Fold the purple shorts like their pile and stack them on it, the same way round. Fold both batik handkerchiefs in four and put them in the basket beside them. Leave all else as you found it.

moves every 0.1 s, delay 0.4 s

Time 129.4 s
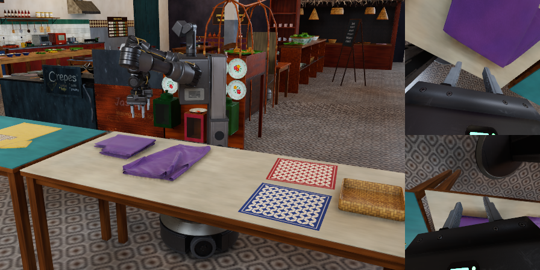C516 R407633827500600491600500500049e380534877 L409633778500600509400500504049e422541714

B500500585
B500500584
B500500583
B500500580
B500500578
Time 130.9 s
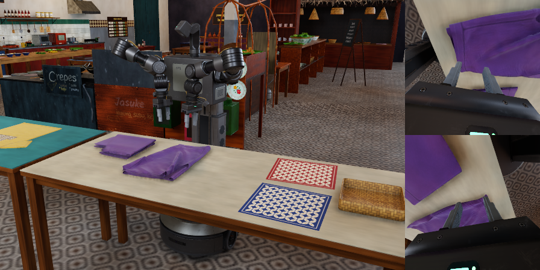C516 R449633764507600495563500577049e392534776 L489633735493600506434500425049e545541703

B500500533
B500500527
B500500521
B500500515
R499500500 L499499500 B500500509
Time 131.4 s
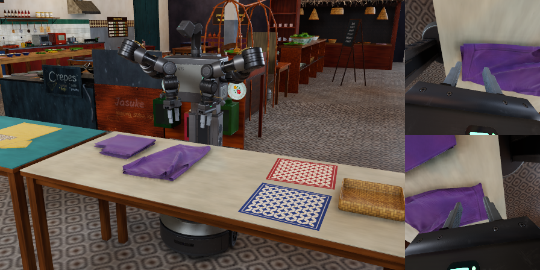C516 R462633757508600496549500587049e404534760 L506633735492600504448500415049e566541713

hold
hold
hold
R503506502499500500500 L498506503499499501503
R506512504498500500500 L497512506499499502500
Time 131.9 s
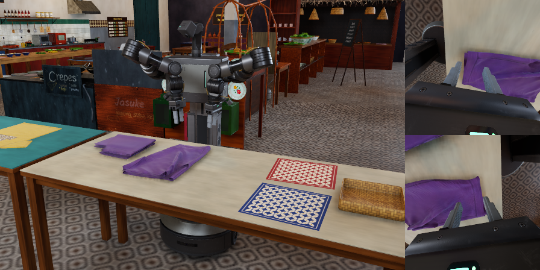C516 R467633755508600496544500590049e408534756 L513633736492600504453500412049e572541717

R509520505497500500500 L495520509498498503500
R510524505495499500503 L494524509498498504500
R510528506495499499500 L493528510498498504500
R509528505495500499500 L493528509497497504503
R508529503495500500500 L493529508497497504500
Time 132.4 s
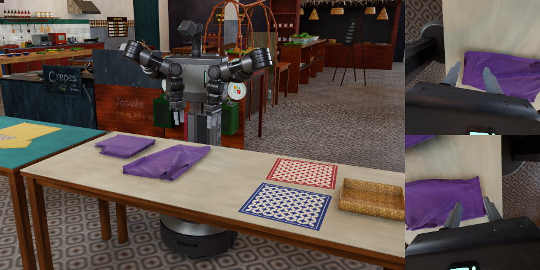C516 R469636756508600494544502590049e411538754 L511636737490600503454498411052e570545715

R507529501495499500500 L495529506497497504500
R506529500496499500500e516525494 L496529504498498503500
R505529499497500499500e511525495 L496529502499499502500
R503529498 L496529500499499502500
R501529498 L496529500e498527500
